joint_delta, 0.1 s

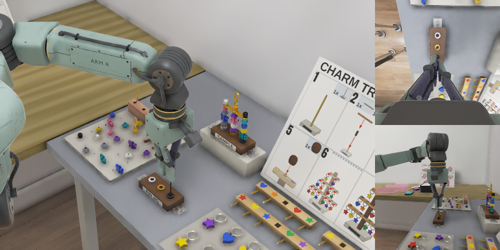R joints -47 102 82 123 -104 -90 -152, 607 -110 93, 0 0 -100, 97 -26 0, 1. Torso joints 612. Base. Camera -168 -657 935, 67 43 -61, 56 -83 2

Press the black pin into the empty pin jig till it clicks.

R501498513502508510500499 B500500500
